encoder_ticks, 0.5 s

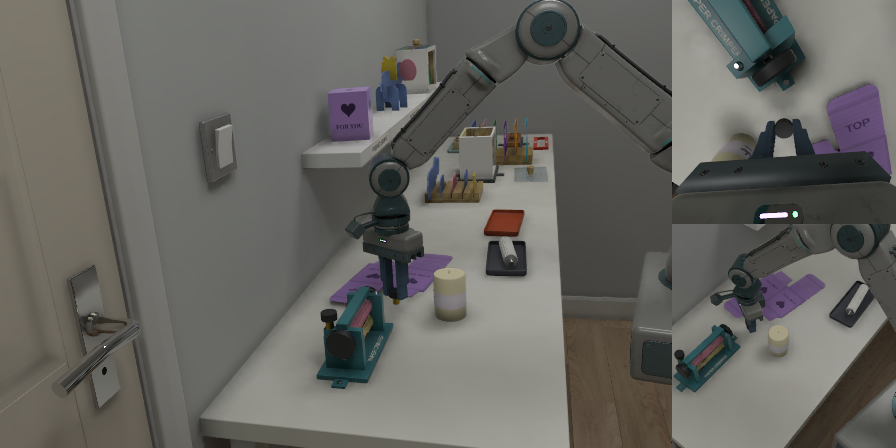R joints -5 40 15 97 -14 45 -44, 583 142 47, 0 0 -100, 94 -33 0, 24. Torso joints 543. Base. Camera 122 1201 543, 46 -84 -30, -89 -45 -8
1996,2508,2218,3148,1887,2555,1543,24,543,0,0,2048

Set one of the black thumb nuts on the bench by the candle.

1988,2529,2201,3152,1894,2526,1586,0,544,0,0,2048
